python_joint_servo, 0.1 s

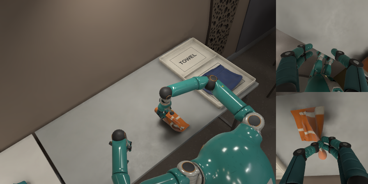R joints 123 31 -67 85 94 -100 -8, 491 53 969, 8 -2 -100, 0 100 -2, 0, tips 0 -4 143, 12 6 145, -12 6 145. L joints 104 111 -69 116 -67 88 -24, 406 386 959, 0 -10 -99, 57 -82 8, 49, tips 0 34 145, 12 -33 147, -12 -33 147. Torso joints 384. Base. Camera -257 657 2367, 55 -32 -77, -57 -82 -7
right.servo_j([2.149, 0.546, -1.165, 1.490, 1.637, -1.754, -0.145])
right.gripper.move(0.000)
right.move_thumb(0.000, -0.004, 0.143)
right.move_index(0.012, 0.006, 0.145)
right.move_middle(-0.012, 0.006, 0.145)
left.servo_j([1.824, 1.935, -1.201, 2.022, -1.161, 1.538, -0.422])
left.gripper.move(0.049)
left.move_thumb(0.000, 0.034, 0.145)
left.move_index(0.012, -0.033, 0.147)
left.move_middle(-0.012, -0.033, 0.147)
torso.move(0.384)
base.move(0.000, 0.000, 0.000)

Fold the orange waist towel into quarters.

right.servo_j([2.159, 0.592, -1.136, 1.509, 1.664, -1.779, -0.162])
right.move_thumb(0.000, 0.010, 0.135)
right.move_index(0.012, -0.007, 0.139)
right.move_middle(-0.012, -0.007, 0.139)
left.move_thumb(0.000, 0.033, 0.145)
left.move_index(0.012, -0.034, 0.147)
